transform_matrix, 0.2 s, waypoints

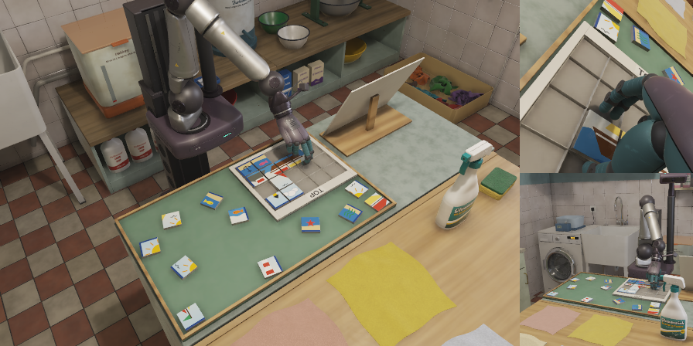R 440 185 37, 1 0 -100, 100 -1 1, 58, tips 15 10 125, 24 83 125, 6 83 125, -10 41 62, -21 39 56. Base. Camera 1216 -446 950, -60 37 -70, 57 82 -5
matrix: 0.012 1.000 0.014 0.440 1.000 -0.012 0.001 0.185 0.001 0.014 -1.000 0.037; gripper: 0.058; thumb: 0.015 0.010 0.125; index: 0.024 0.083 0.125; middle: 0.006 0.083 0.125; ring: -0.010 0.041 0.062; little: -0.021 0.039 0.056
base: 0.000 0.000 0.000

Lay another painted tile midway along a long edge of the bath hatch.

matrix: 0.013 1.000 0.015 0.441 1.000 -0.013 0.001 0.184 0.001 0.015 -1.000 0.046; gripper: 0.057; thumb: 0.015 0.010 0.124; ring: -0.010 0.041 0.064; little: -0.021 0.039 0.058
